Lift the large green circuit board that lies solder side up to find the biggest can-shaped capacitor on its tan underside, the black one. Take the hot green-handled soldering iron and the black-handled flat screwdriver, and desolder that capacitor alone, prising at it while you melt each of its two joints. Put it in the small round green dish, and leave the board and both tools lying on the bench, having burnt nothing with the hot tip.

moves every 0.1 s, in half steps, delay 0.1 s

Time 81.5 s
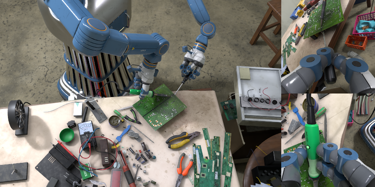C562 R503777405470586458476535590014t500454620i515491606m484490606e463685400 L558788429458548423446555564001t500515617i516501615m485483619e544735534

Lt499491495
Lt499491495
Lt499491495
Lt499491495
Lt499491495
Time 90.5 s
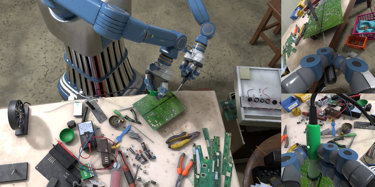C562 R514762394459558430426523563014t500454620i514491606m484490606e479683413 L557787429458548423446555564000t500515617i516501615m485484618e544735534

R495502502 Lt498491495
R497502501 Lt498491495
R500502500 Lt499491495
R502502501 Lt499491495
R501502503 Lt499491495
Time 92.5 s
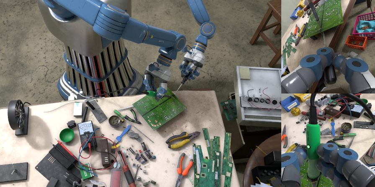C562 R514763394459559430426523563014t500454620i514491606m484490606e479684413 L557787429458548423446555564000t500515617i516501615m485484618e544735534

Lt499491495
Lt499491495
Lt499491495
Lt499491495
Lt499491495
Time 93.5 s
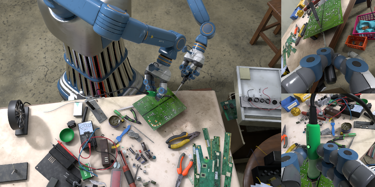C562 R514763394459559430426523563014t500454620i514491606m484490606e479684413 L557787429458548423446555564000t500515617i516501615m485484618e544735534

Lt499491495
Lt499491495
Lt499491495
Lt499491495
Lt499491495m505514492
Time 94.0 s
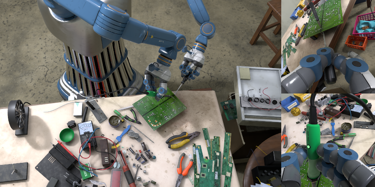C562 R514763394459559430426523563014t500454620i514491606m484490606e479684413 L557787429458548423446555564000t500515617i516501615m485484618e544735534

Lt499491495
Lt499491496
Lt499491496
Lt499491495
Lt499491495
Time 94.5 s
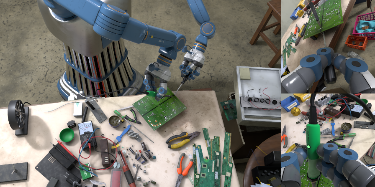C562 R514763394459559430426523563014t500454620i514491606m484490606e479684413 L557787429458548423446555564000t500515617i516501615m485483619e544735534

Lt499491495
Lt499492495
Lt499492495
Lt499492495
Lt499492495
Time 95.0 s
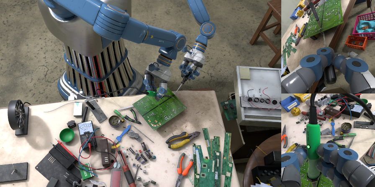C562 R514763394459559430426523563014t500454620i514491606m484490606e479684413 L557787429458548423446555564000t500515617i516501615m485483619e544735534

Lt499492496
Lt499492496
Lt499491496
Lt499491495
Lt499491495
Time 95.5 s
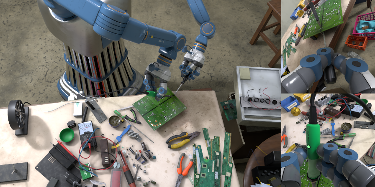C562 R514763394459559430426523563014t500454620i514491606m484490606e479684413 L557787429458548423446555564000t500515617i516501615m485483619e544735534

Lt499491495
L501500498t499492495
Lt499492495
L498498499t499492496
Lt499492496
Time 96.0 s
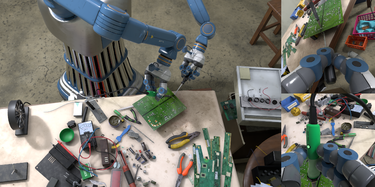C562 R514763394459559430426523563014t500454620i514491606m484490606e479684413 L557788428458548423446555564000t500515616i516501615m485483619e544735533

Lt499492496
L498500499t499491495
L499500497t499491495
R501500503 Lt499491495
Lt499491495
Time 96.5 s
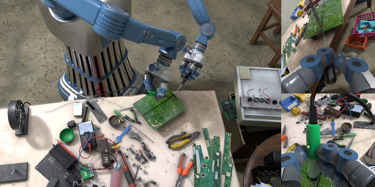C562 R514763394459559430426523563014t500454620i514491606m484490606e479684413 L557788428458548423446555564000t500515617i516501615m485484619e544735533

Lt499491495
R500500500 L498498499t499491495
Lt499491495
Lt499491495
Lt499491495
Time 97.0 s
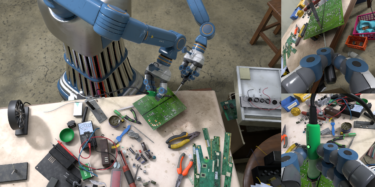C562 R514764394459559430426523563014t500454620i514491606m484490606e479684413 L557787428458548423446555564000t500515617i516501615m485484619e544735533

Lt499491495
Lt499491495
Lt499491495
Lt499491495
Lt499491495
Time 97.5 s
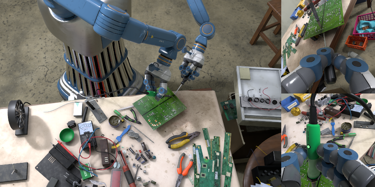C562 R514764394459559430426523563014t500454620i514491606m484490606e479684413 L557787428458548423446555564000t500515617i516501615m485484619e544735533

Lt499491495
Lt499491495
Lt499491495
Lt499491495
Lt499491495
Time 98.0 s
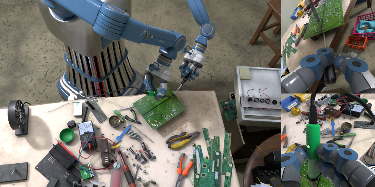C562 R514763394459559430426523563014t500454620i514491606m484490606e479684413 L557787428458548423446555564000t500515617i516501615m485484619e544735533

Lt499491495
Lt499491495
Lt499491495
Lt499491495
Lt499491495
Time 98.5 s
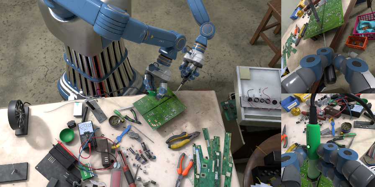C562 R514763394459559430426523563014t500454620i514491606m484490606e479684413 L557787428458548423446555564000t500515617i516501615m485484619e544735533

R496492498 L502500505t499491495
R487474494 L503500512t499491495
R476468494502502496500 L501500518500496500500t499491495
R468480499505504489500e463470470 L493500516499490502500t499491495e494512534
R460496506510506483500e454476465 L485502513498484504500t499492495
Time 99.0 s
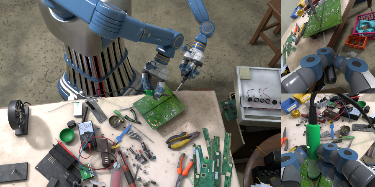C562 R510759394460561431427524564014t500454620i514491606m484490606e476679411 L557788431459548422444555562000t500515617i516501615m485484619e544735536

R456510511513510475500e447478461 L480504515498480504500t499492495
R451520516515512472500 L477504516498478504500t499492496
R447522516515512472500 L475504513498478504500t499492496
R447522516516512470500 L470504509499476506500t499492496
R450524515516512470500 L468504508499476506500t499491495
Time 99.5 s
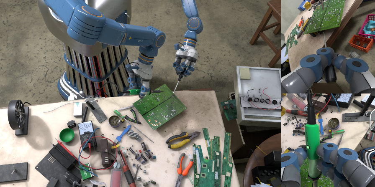C562 R497763397471577444441532574014t500454620i514491606m484490606e461673401 L551789434474545415431553549001t500515617i516501615m485484619e542737548

R444528517516512470500e428496466 L470504509498476505500t499491495
R436534520514512469500e421502465 L469502506498476505500t499491496
R429540523513510471500e422508470 L470502504499476506500t499491496
R422548527510508472500e422520470 L469502501498478505500t499491495
R430552526509508474500 L471504502498478505500t499491495
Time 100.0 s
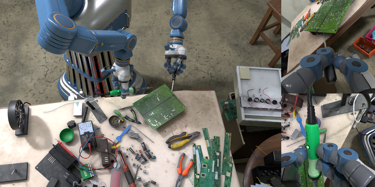C562 R479773403491590457460536584014t500454620i514491606m484490606e441672392 L542790436492543410418549531000t500515617i516501615m485483619e545730553

R450554519508506477500 L473502501498478505500t499492495
R473554512505504483500 L478502501498482504500t499492495
R489548504503502488500 L484502502499486502500t499492495
R496534500501500492500 L490502502499490502500t499492495
R497516501 Lt499492496
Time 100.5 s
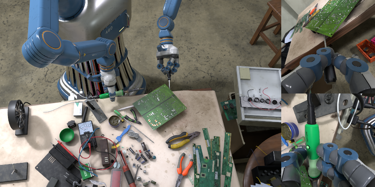C562 R470788406505592462470537588014t500454620i514491606m484490606e428684387 L536791436506541409413546515000t500515616i516501615m485484619e549724547

Lt499492496
L500498500t499492496
Lt499491495
Lt499491495
Lt499491495
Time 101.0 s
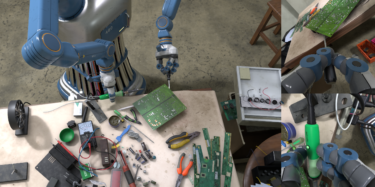C562 R470789406506592462470538588014t500454620i514491606m484490606e427686386 L536791436507541409412546514000t500515617i516501615m485484619e549724546

R500498500501500498500 Lt499491495
Lt499491495
Lt499491496
Lt499492496
Lt499492495
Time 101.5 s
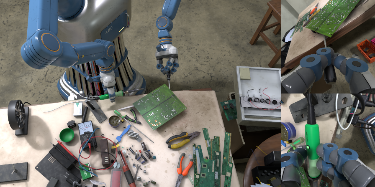C562 R470789406507593463471537588014t500454620i514491606m484490606e426686386 L536791436507541409412546514000t500515617i516501615m485484619e549724546

Lt499491495
Lt499492495
Lt499492496
Lt499492496
Lt499492496
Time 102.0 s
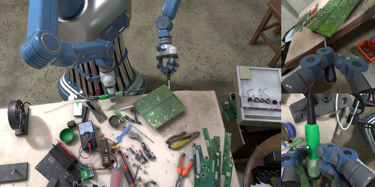C562 R470789406507593463471537588014t500454620i514491606m484490606e426685386 L536791436507541409412546514000t500515617i516501615m485484619e549724546

Lt499491495
Lt499491495
Lt499491495
Lt499492495
Lt499492495
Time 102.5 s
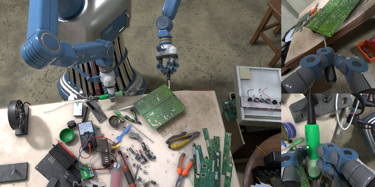C562 R470789406507593463471537588014t500454620i514491606m484490606e426685386 L536791436507541409412546514000t500515617i516501615m485484619e549724546

Lt499492496
Lt499492496
Lt499492496
Lt499491495
Lt499491495
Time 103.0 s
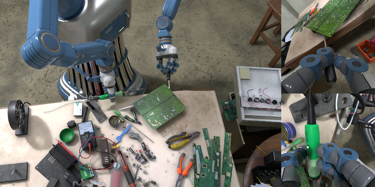C562 R470789406507593463471537588014t500454620i514491606m484490606e426685386 L536791436507541409412546514001t500515617i516501615m485484619e549724546

Lt499491495
Lt499491496
Lt499492496
Lt499492495
Lt499491495
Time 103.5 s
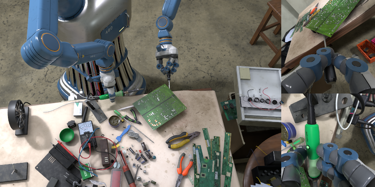C562 R470789406507593463471537588014t500454620i514491606m484490606e426685386 L536791436507541409412546514000t500515617i516501615m485484619e549724546

Lt499492495
R500502500 L500500491t499492496
R500504500501500498500 L499500482t499492496
R500506500 L500500480t499492496
R500506500501502498500 L500500480t499491495
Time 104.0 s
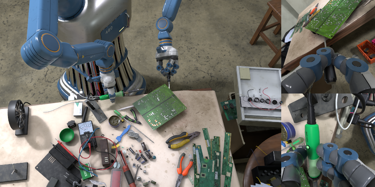C562 R470789406507593463471537588014t500454620i514491606m484490606e426686386 L536791434507541409412546514000t500515617i516501615m485484619e549724545

R499506502500502496500 L500500480t499491495
R499506502500500496500e487516499 L500500480t499491495
R500506500 L503500484500498500500t499492495
R500506500501500498500 L507500488500496500500t499492495
R500504500 L510498493501496498500t499492496
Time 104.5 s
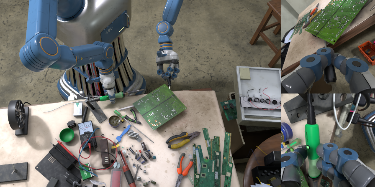C562 R470792406509593463472538588014t500454620i514491606m484490606e424689386 L536792428508541409412546513000t500515616i516501615m485484619e549725539

R499504502501500498500 L511500500501496498500t499492496
R499504502 L510500502500494500500
R500504500501502498500 L511498500500494500500t499491495
R500502500 L509498500500494500500t499491495
R500502500 L509500500500494500500t499491495
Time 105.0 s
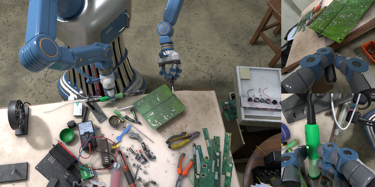C562 R470793406510593464474537589014t500454620i515491606m484490606e424690386 L540791428512542410412546509000t500515617i516501615m485484619e550724538

L509500500500494500500t499492496
R499502502 L511498500500494500500t499492496
L515498500t499492496
R498502499499500497500 L520498500t499491495
L522500501t499491495
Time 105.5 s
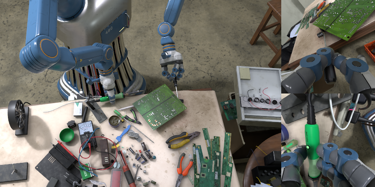C562 R470794406511593464474538589014t500454620i515491606m484490606e424691386 L543791428516542410411546505001t500515617i516501615m485484619e550723537

R500502500 L520500500t499491495
L521500498t499492495
R500502500 L520498500t499492496
R499502502 L518498499t499492496
R499502502 L515500500
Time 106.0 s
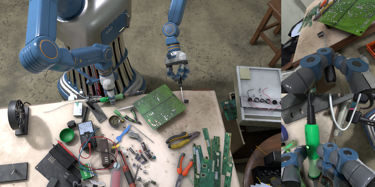C562 R470795406511593464474538589014t500454620i515491606m484490606e423692386 L549791428516542410411546505000t500515617i516501615m485484619e550724538

R500502500 L513500501t499491495
R500502500 L513498501t499491495
R499502502 L511498500t499492495
R499502502 L509498500t499492496m504515491
L506500501
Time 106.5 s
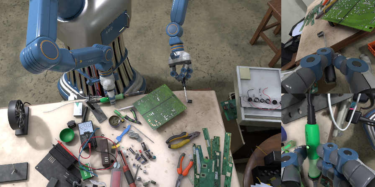C562 R470796406512593464474538589014t500454620i514491606m484490606e423693386 L552792427516542410411546505000t500515616i516501615m485484619e549724539

hold
L500498500t499491495
Lt499491495
Lt499491495
Rt500505501i500499500m501500501 Lt499492496
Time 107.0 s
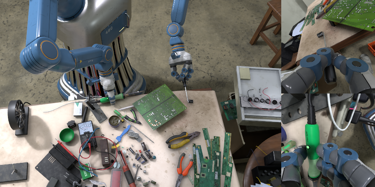C562 R470796406512592464474538589014t500454620i514491606m484490606e423693386 L553791427516542410411546505000t500515617i516501615m485484618e549724539

Rt500495501i500499500 Lt499492496
Rt500496502i500500499 L500500500t499492496
Rt500496501i500500499 Lt499491495
Rt500495501m501499500 Lt499491495
Rt500499500m501499499 Lt499491495
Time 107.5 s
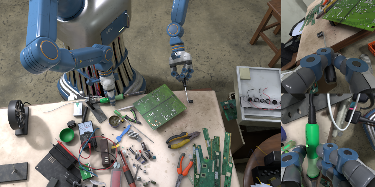C562 R470796406512593464474538589019t500449622i514491605m485490607e423693386 L553792427516542410411546505000t500515617i516501615m485484618e549724539

R498500499t500501499m500499498 Lt499492496
Rt500503499 Lt499492496
R500500500m499500500 Lt499492496
Rm499501501 Lt499491495
Rm499501502 Lt499491495
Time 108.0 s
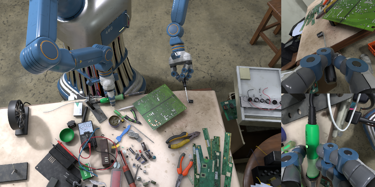C562 R470796406512593464474538589018t500449621i514491605m485489606e423693386 L553792427516542410411546505000t500515617i516501615m485484618e549724539

Rm499502502 Lt499491495
Lt499492496
Rt500490498 Lt499492496
Rt500485497m500501499 Lt499492496
Rm500499499 Lt499491495
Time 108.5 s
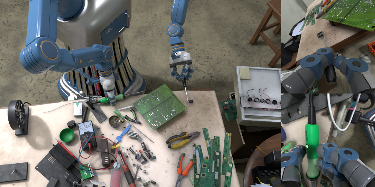C562 R470796406512593464474538589023t500445620i514491605m484491607e423693386 L553792427516542410411546505000t500515617i516501615m485484618e549724539

Rt500490497 Lt499491495
Rt500491497 Lt499491495
Rt500493497 Lt499492496
Rt500495498 Lt499492496
Lt499492496
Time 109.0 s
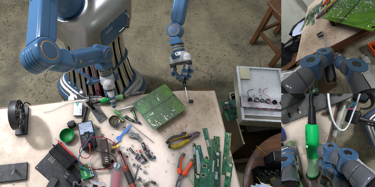C562 R470796406512593464474538589038t500430616i514491605m484490607e423693386 L553792427516542410411546505000t500515617i516501615m485484618e549724539

Lt499491495
Lt499491495
Lt499491495
Lt499492495
Lt499492496m505514492
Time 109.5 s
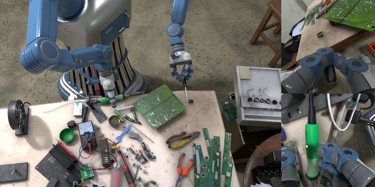C562 R470796406512593464474538589040t500428616i514491605m484490607e423693386 L553792427516542410411546505000t500515617i516501615m485484618e549724539

L499496502t499492496
R499496502 L497482501t499492496
R498492504 L496466498498500499500t499491495
R498484504 L508468486496500500500t499491495
R498474504 L527478473495500502500t499491495
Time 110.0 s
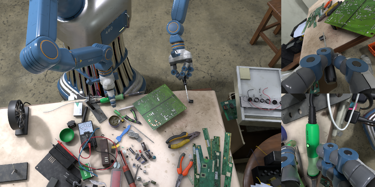C562 R470795407512593464474538589040t500428616i514491605m484490607e423692386 L553787427516541410412546505000t500515617i516501615m485484618e551721539

R499468502 L546490459497502503500t499492496
R502464501 L561498446497502503500t499492496
R508462497e493468501 L568502440497502503500t499491496
R513462495e497468503 L569504443497502503500t499491495
R525458487e510456507 L560508452498502504500t499491495
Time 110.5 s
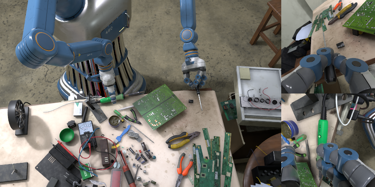C562 R471785407512593464474538589040t500428616i514491605m484490607e423685386 L568785413514538408410544505000t500515617i516501615m485484618e547729532

R541454481e520448509 L547514464498500504500t499492495
R552452477e521452512 L527522479t499492496
R553452475e519456513 L507528494t499492496
R542458479e515466511 L500524500t499492495
R532468486 L499516502t499491495
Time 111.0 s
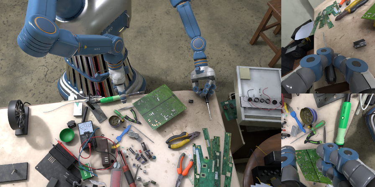C562 R483772401512593464474538589040t500428616i514491605m484490607e427672389 L577791406512537408409542505000t500515617i516501615m485484619e538742521

R517484492 Lt499492495
L500502500t499492496
Lt499492496
Lt499492496
Lt499491495
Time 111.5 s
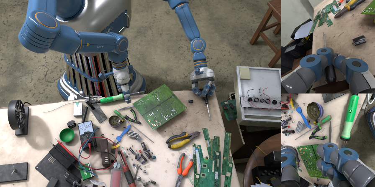C562 R486769399512593464474538589040t500428616i514491605m484490607e429669390 L577793406513537408409542505000t500515617i516501615m485484618e535744520

Lt499491495
Lt499495498m502508496
Lt500499500m500501500
Lt500501500i500499501m500499500
Lt500502500m501499500
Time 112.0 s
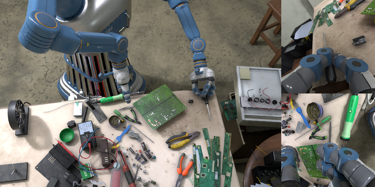C562 R486770399512593464474538589040t500428616i514491605m484490607e429669390 L577793406513537408409542505002t500516617i516501615m484483619e536744520

Lt500502499i500498501m501498499
Lt500503499i500497502m501498499
Lt500508499i500491504m501493499
Lt500514499i500478503m501489499
Lt500520498i500474501m500485499
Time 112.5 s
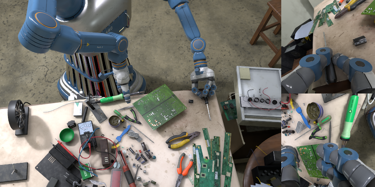C562 R486770399512593464474538589040t500428616i514491605m484490607e429669390 L577793406513537408409542505010t500521616i516497617m485478618e536744520

L497502501500502500500t500525497i500470500m500483500
Lt500528496i500474500m500483500
Lt500526497i500484500m500489500
Lt500522497i500487499m500496499
Lt500518499
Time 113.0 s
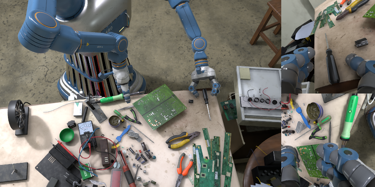C562 R486769400512592464474538589040t500428616i514491605m484490607e429669390 L578791406512536408409541504058t500543612i516467618m485459618e536744520

Lt500516500m500501500
Lt500515501
R511498500503502499500 L491514500t500515502
R531498503503504499500 L492512499t500514502
R554496506503508497500 L491508500t500514502
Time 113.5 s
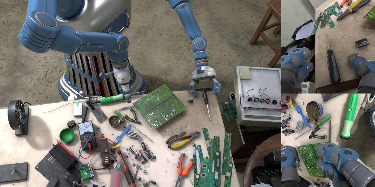C562 R488769400512593465475537589040t500428616i514491605m484490607e429669390 L578790407512536408409541504064t500546613i516460617m485460617e536744520

R568494508503512497500 L489504504t500513502
R574492511503512497500 L492494514
R578492512503512497500e551524507 L492480527t500509501
R578494512506512496500e551528509 L494468543t500504501
R576498512503510497500 L493462556t500492501
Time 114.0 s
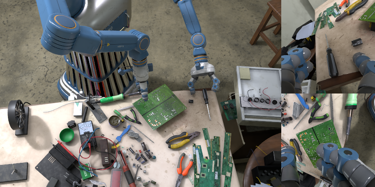C562 R508768403510594467486534593040t500428616i514491605m484490607e442673392 L576787411512537408409542505075t500557616i516460617m485460617e540740526

R576500512503508497500 L491464570t500486500
R573504513503508497500 L490464583t500487499
R569510511501506498500 L487462588
R566514509501504498500 L487460588
R563516510e545538522 L489462589t500498500
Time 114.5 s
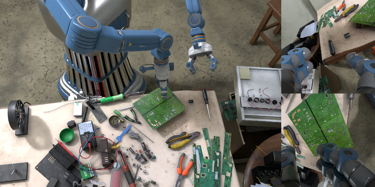C562 R528769405509595469494532595040t500428616i514491605m484490607e458680397 L574777433512537408409542505061t500544616i516460617m485460617e547727549

R563518510 L488462591
R563522510 L488460591
R563522510 L489460589
R561524510 L491462586
R561524510 L490464581
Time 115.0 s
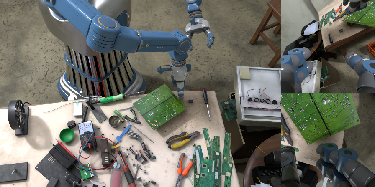C562 R546775408509595469494531595040t500428616i514491605m484490607e472690406 L571767458512537408409542505060t500542616i516460617m485460617e543717574

R557522510 L492468568
R547516508 L494476552
R531512503 L496486533
R514506502 L496494514
hold
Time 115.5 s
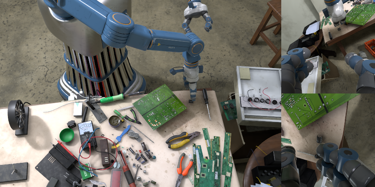C562 R559781410509595469494531595040t500428616i514491605m484490607e483699417 L569760473512537408409542505060t500542616i516460617m485460617e534714590

hold
hold
hold
R503518493502502501500
R506538485501502503500
